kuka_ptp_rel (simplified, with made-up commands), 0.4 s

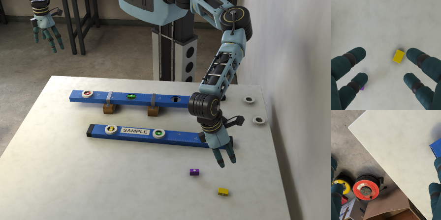R joints 56 57 -55 117 -104 103 140, 423 -228 237, 0 0 -100, -6 100 0, 112, tips 19 -66 131, 19 66 131, -19 66 131, -19 -66 131. L joints 87 80 -110 66 83 -83 -136, 346 650 153, -30 20 -93, 57 82 0, 47, tips 18 32 131, 19 -32 131, -19 -32 131, -19 32 131. Torso joints 720. Base. Camera 991 1037 929, -55 -55 -63, -71 71 0

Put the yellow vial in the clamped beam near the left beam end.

L: PTP_REL {A1 -3.06, A2 3.39, A3 -2.93, A4 15.22, A5 -22.16, A6 6.26, A7 -7.90}
L: GRIP(47.0)
